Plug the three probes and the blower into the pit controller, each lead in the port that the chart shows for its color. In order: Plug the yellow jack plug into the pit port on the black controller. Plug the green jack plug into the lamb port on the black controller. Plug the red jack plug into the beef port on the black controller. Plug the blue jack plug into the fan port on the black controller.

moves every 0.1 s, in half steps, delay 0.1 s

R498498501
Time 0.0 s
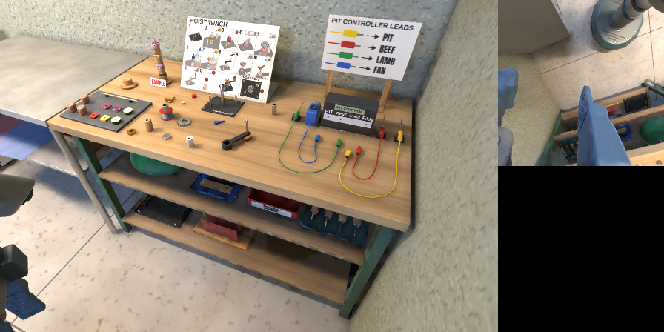C544 R421619288500600500449500586090e349491286

B502500500
B508500500
B517500500
R499498502 B526500500
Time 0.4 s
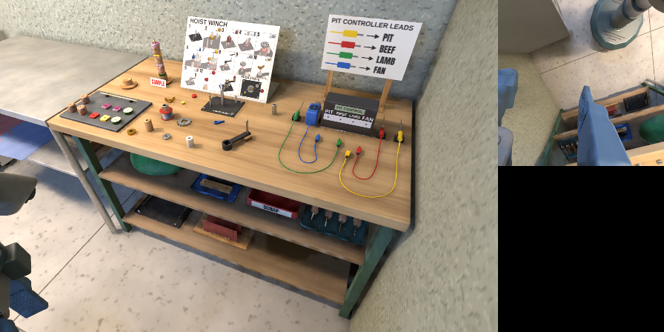C544 R423619289500600500449500586090e351491287

B534500500
B541500500
B548500500
B553500500
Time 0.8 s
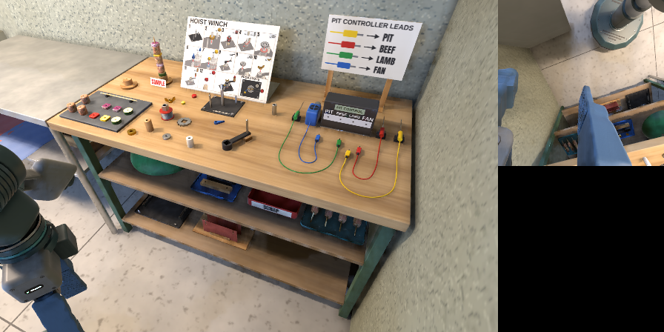C544 R436619297500600500449500586090e363491294

B558500500
B563500500
B566500500
B567500500
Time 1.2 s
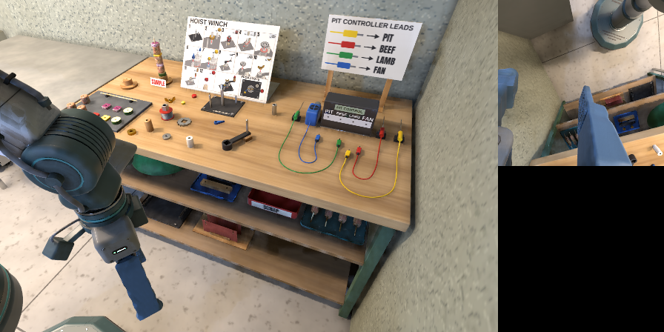C544 R459619310500600500449500586090e384491306

B567500500
B567500500
B565500500
B563500500
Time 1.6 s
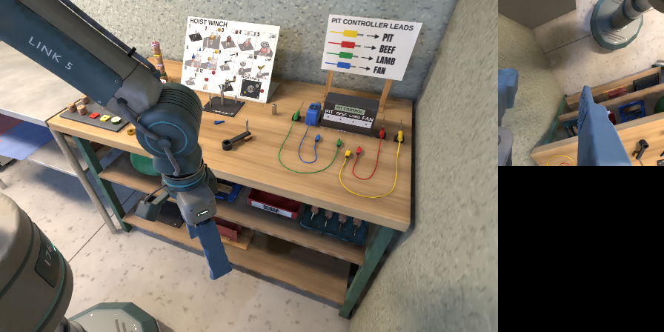C544 R484619325499600500449500586090e409491321

B559500500
B554500500
B548500500
B541500500
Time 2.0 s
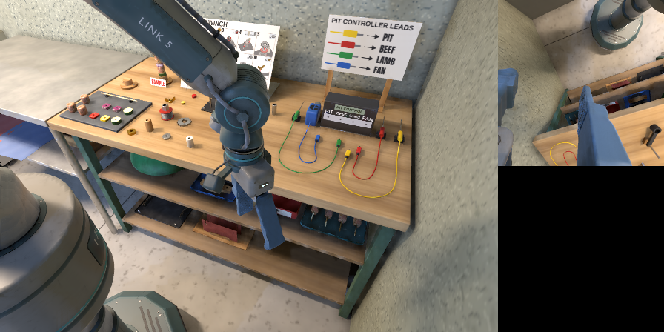C544 R505619337499600500449500586090e431491334

B533500500
B526500500
B518500500
B509500500
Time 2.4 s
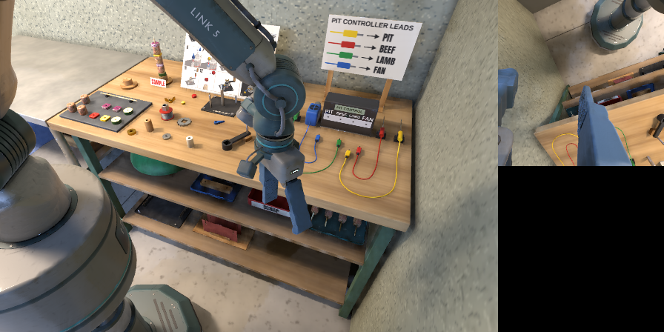C544 R517619344499600500449500586090e444490341

B503498503
B504491512
B508483523
B513474534
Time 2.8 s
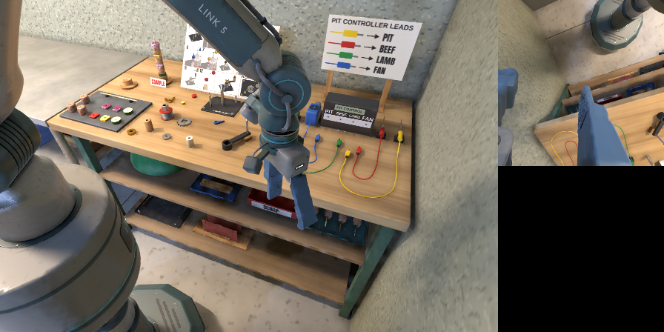C544 R519618346500600500447500585090e447490343

B518466544
B522459553
B525454561
B528449568
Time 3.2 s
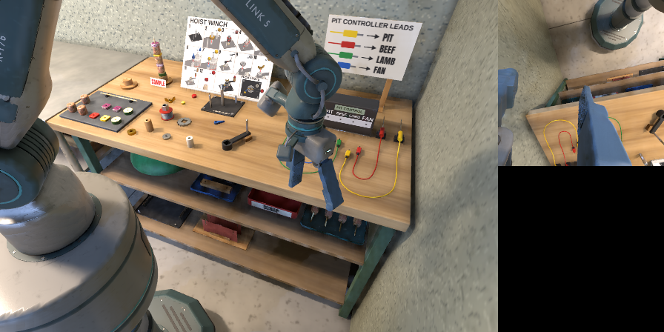C544 R532619356500600500436500577090e460491343

B531445574
B533442578
B533441579
B533441579
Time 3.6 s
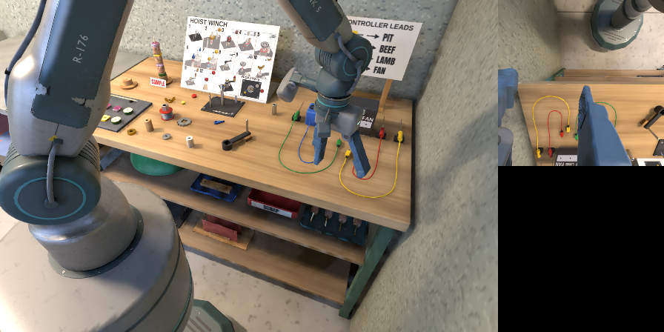C544 R549619376500600500420500560090e481491346

B533442577
B532445574
B529448569
B526453563
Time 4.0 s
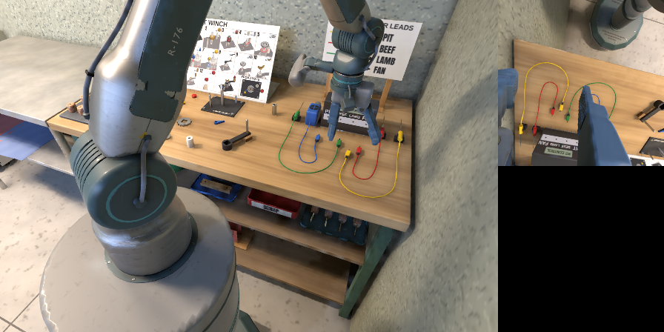C544 R561619399500600499409500541090e501491355

B522459555
B518465546
B514473535
B510481524
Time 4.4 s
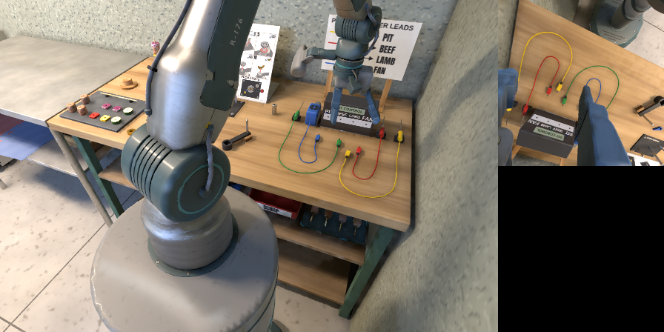C544 R566619416500600499403500526090e515491364

B505490513
hold
hold
hold
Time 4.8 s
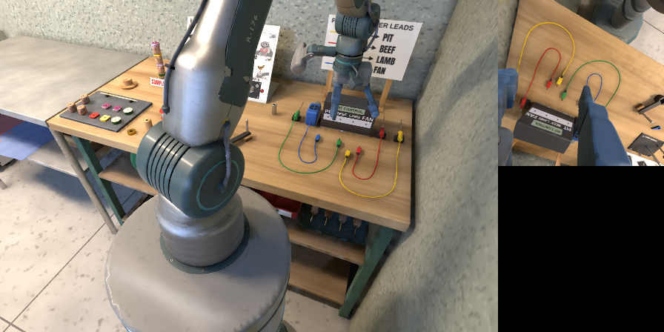C544 R566619420500600499403500523090e518490367

hold
R515514504504506507460
R528532510506514514460
R546552515507516519460
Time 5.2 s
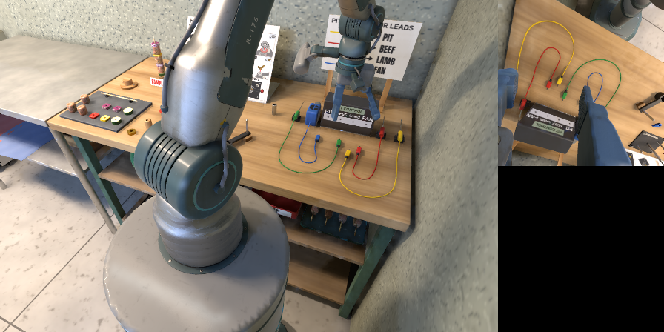C544 R568621421496600501403496526088e520492367

R555564520507516519460
R555574520508516517467
R549578518508516517500
R536576512510516517500
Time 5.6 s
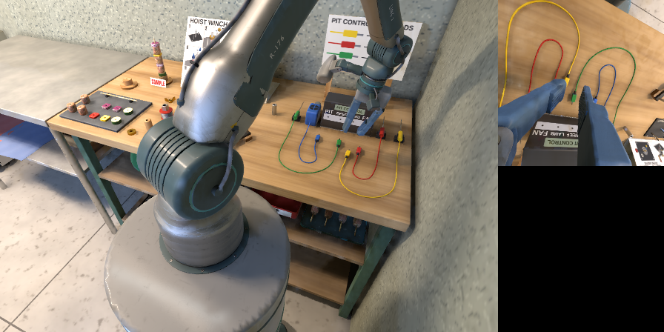C544 R580636425482598507409481537022e536505374

R523570508508514515500
R509554505506508508500
R501536502
R498516499
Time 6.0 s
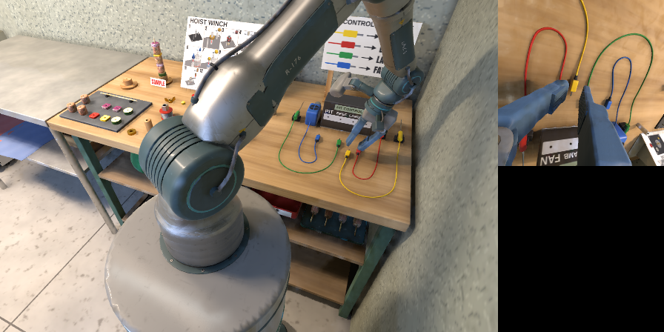C544 R585650427473595513415470543022e548519378

R499502498
R499498498
hold
hold
hold
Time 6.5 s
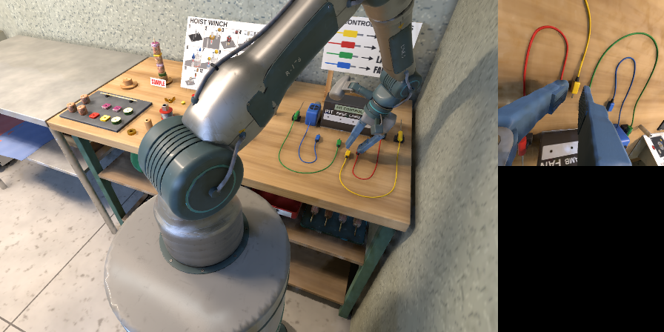C544 R585652427474596513414471543022e549520378

R496496499
R496494499
hold
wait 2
R486510504
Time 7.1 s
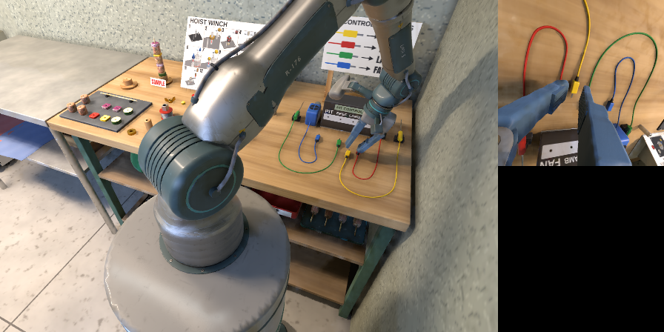C544 R584651427474596513414471543022e549520378

R476524510
R479534509
R489534503500498500500
R496528499
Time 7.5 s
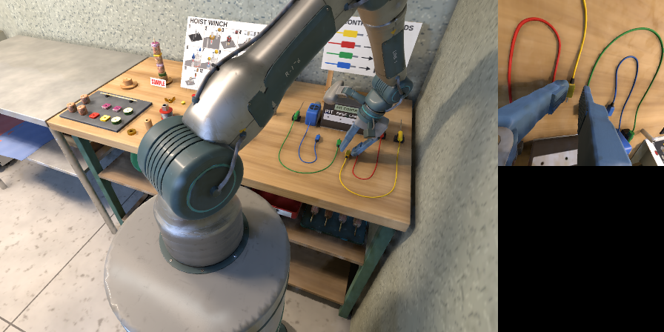C544 R581657429474596513414471543022e549522381

R498522499500500500495
R499514498
R499508498
hold
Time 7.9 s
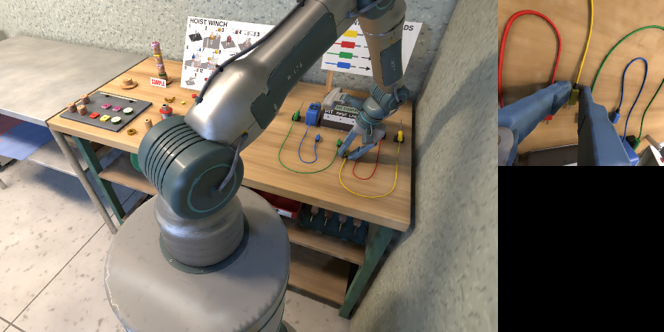C544 R581662429474596513414471542017e551526382

R501500498
R501498498500500500483
hold
R498498499
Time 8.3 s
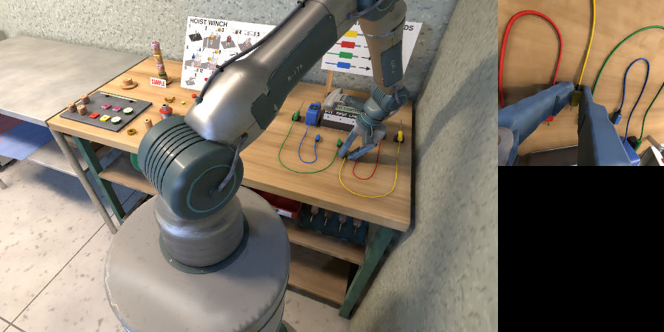C544 R582663429473596513414471542014e551527382

hold
hold
hold
R496486501
R490472507500498500500
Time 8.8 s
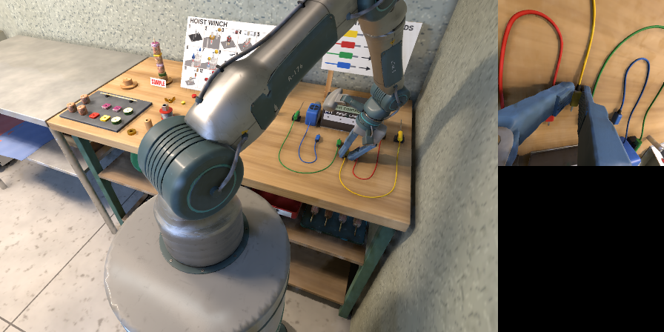C544 R582662429473596513414471542013e551527382

R481462522501496498500
R471458537500496500500
R461462556500496500500
R456470568500496500500
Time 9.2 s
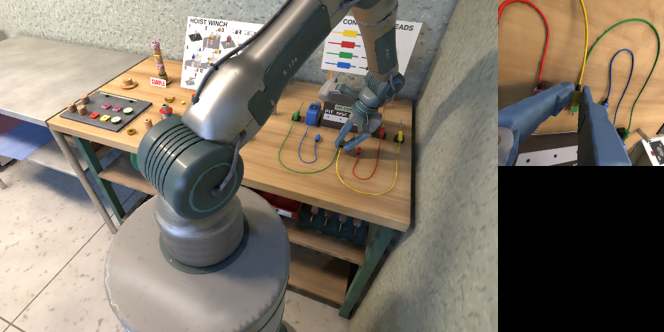C544 R577655435473596512413471540013e547523383

R457480577502496501500
R463486579502496501500
R476492570
R486496556502498501500
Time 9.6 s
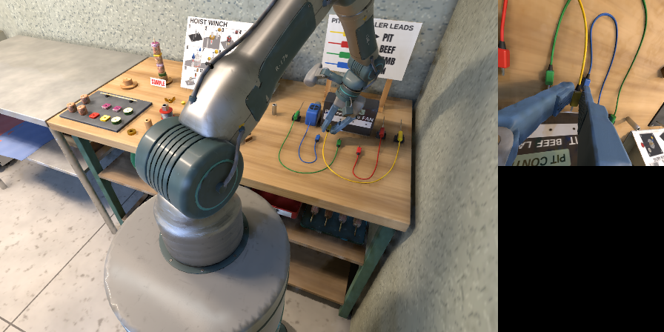C544 R569651452473596511412471538013e540524391

R495500538502498501500
R500500523
R502498509
hold
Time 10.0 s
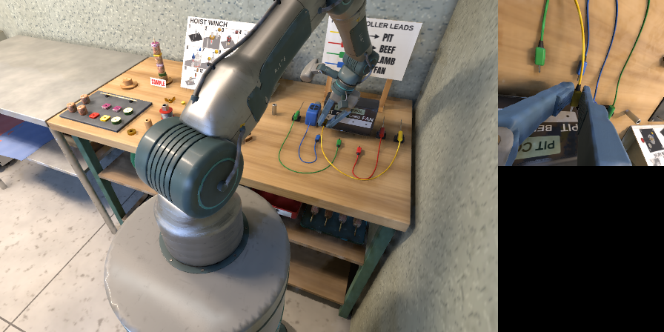C544 R568652459473596511412471537013e539528395

hold
hold
R498498499
R501498502
R503498505
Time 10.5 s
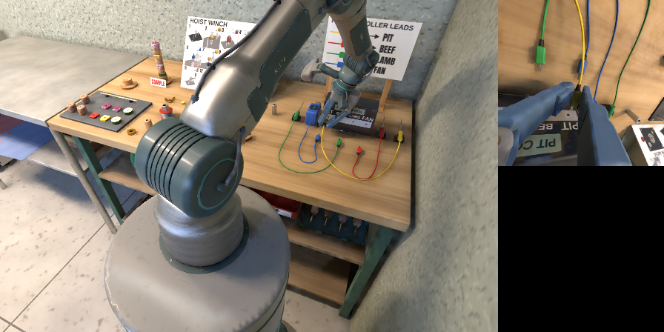C544 R568652459473596511412471537013e539528395

R505498505
R504498507
R502496509
R502496509
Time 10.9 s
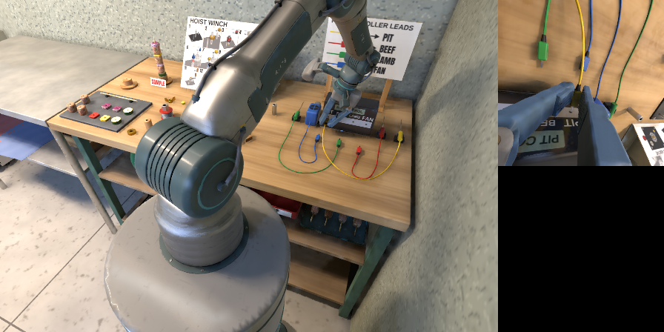C544 R570652461473596511412471537013e539530396

R502496509
R501498511
R503498511
R501496511
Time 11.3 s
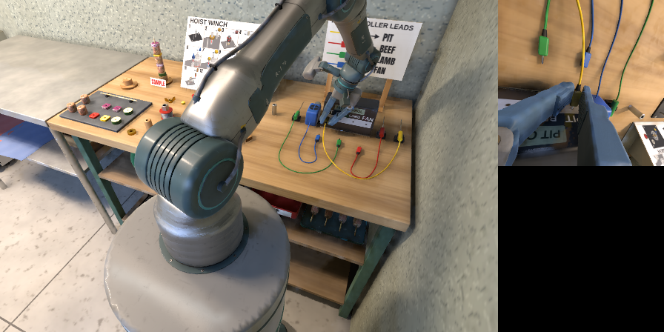C544 R571652463473596511412471537013e540532397

R502498513
R504498516
hold
hold
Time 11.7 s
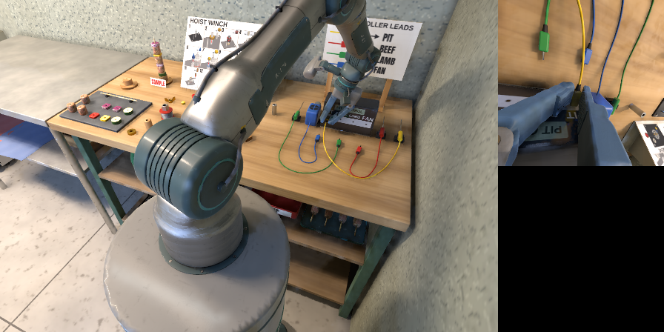C544 R571652464473596511412471537013e540534398

R498496501
R497496495
R495496495
hold
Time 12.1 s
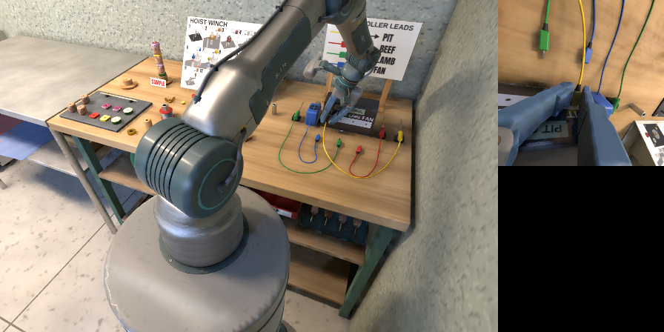C544 R571652464473596511412471537013e540533398

hold
R495496495500500500515
R495496495500500500509
hold
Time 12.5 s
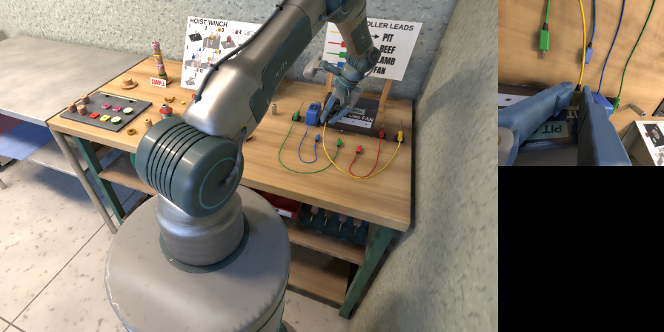C544 R571652464473596511412471537015e540532397

hold
hold
hold
hold
hold
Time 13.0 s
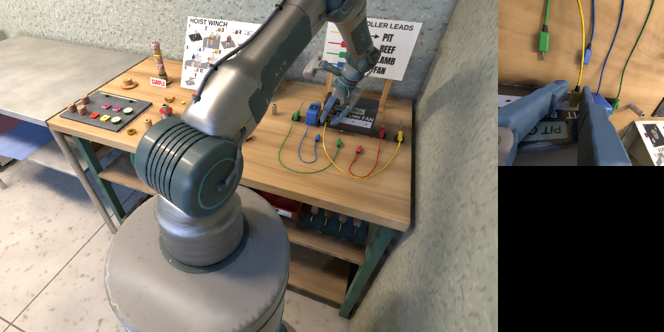C544 R571652464473596511412471537022e540532397

R499486496500498500500
R503472490500494500500
R512464474500494500500
R521466456500494500500
R527480443500494500500
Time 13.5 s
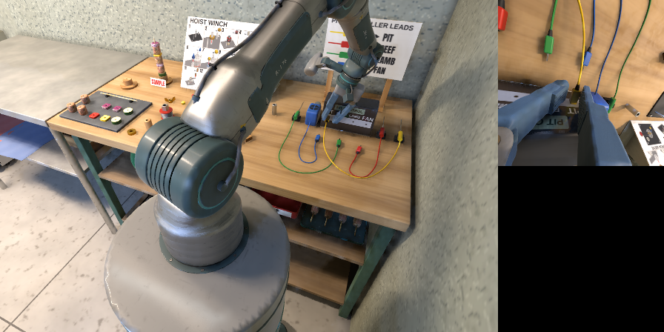C544 R572648462473596510411471534022e540529395

R527498443500494500500
R520512458
R512516474
R503510488
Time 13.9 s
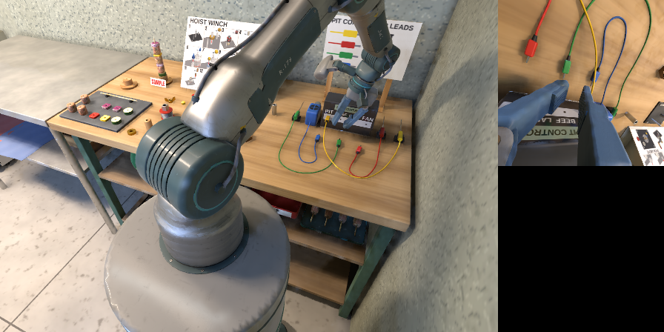C544 R578647451472596510410470531022e543526390

R499502496
hold
hold
R494500484
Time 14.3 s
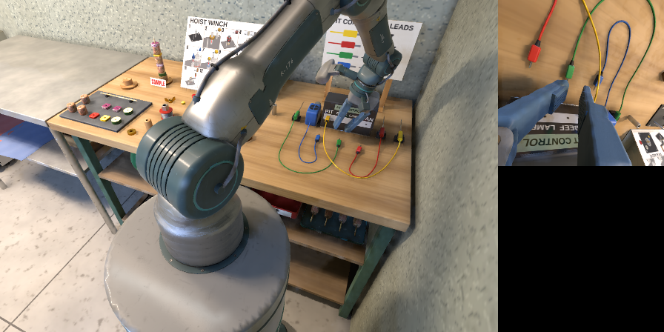C544 R579648449472596509409471531022e544527390

R490506468
R490524464
R492542471
R494546484
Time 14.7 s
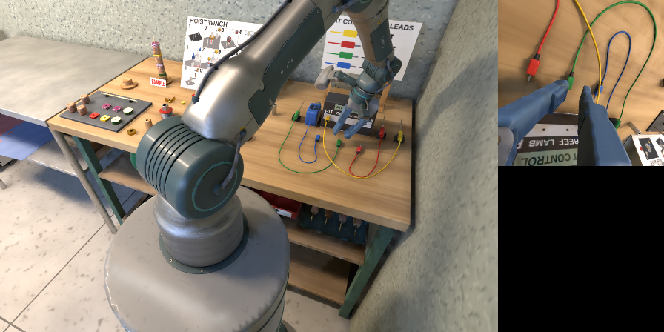C544 R578652444472596510409471531022e545526388

R498536493
R499526498
R496520499501500498495
R498514499
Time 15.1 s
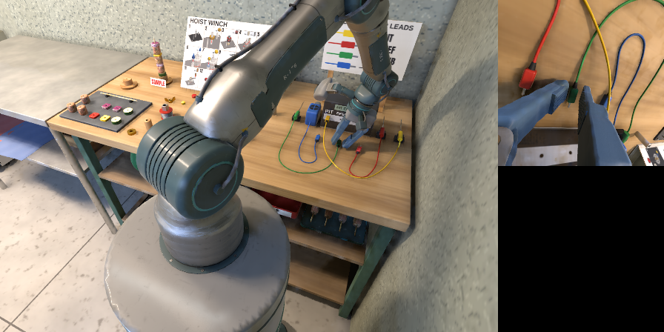C544 R578661442472596509410470531022e547530389

R499508498
R501502498500500500500
hold
R499498498
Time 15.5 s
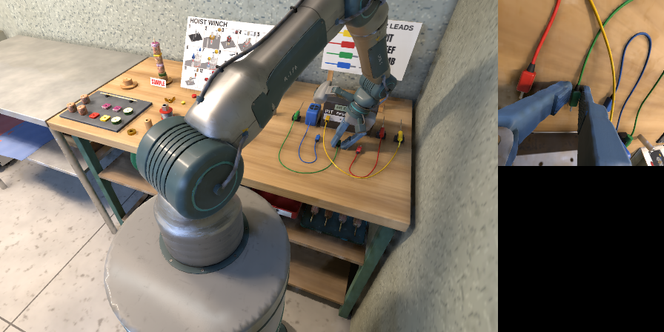C544 R578662442472596509409471531017e548532390

R499498498500500500483
hold
hold
hold
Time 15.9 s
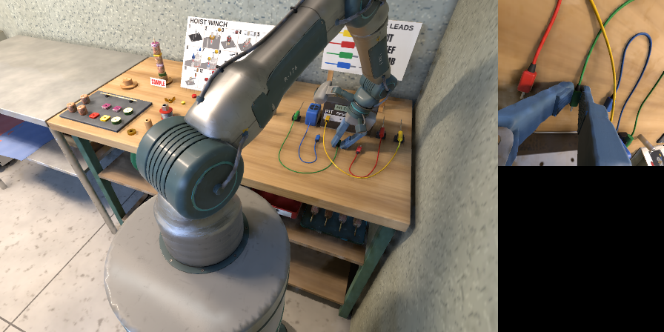C544 R578663442472596509409471531013e548532390

hold
hold
R499484498500502500500
R502466499500504500500
R518448503500506500500
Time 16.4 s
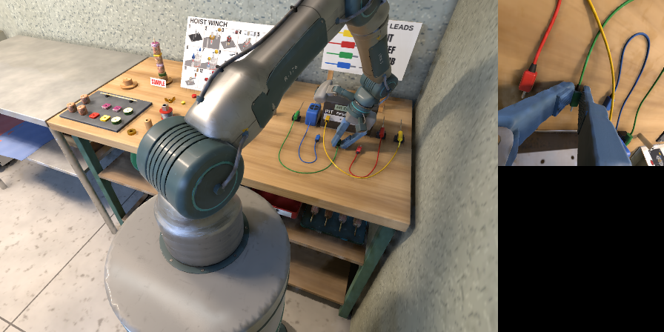C544 R578661442472596510410471532013e548531389

R533444509500506500500
R541460524500506500500
R542482537500506500500
R528496535
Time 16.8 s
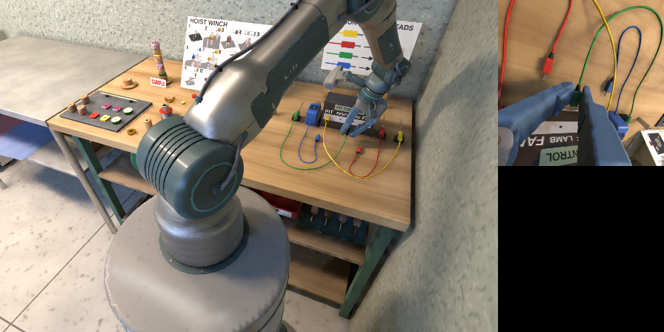C544 R586652446473596511411471536013e548529388

R514498523
R504496509
hold
hold
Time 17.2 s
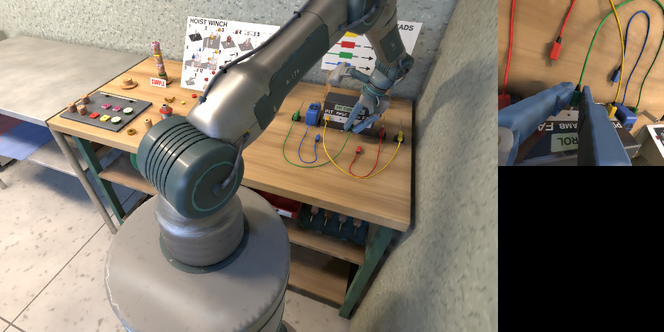C544 R589652451473596511412471537013e549535390

R498498499
R499498502
R502498507
R504498507
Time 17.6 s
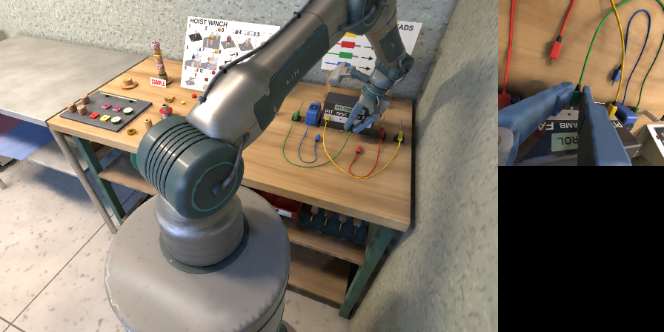C544 R589652451473596511412471537013e549535390

R504496509
R502496509
R500496508
R502498509
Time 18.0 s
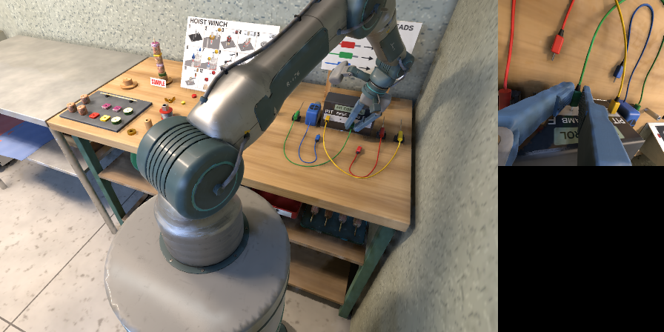C544 R590652453473596511412471537013e550537391

R501498511
R503498511
R502498513
R504498514
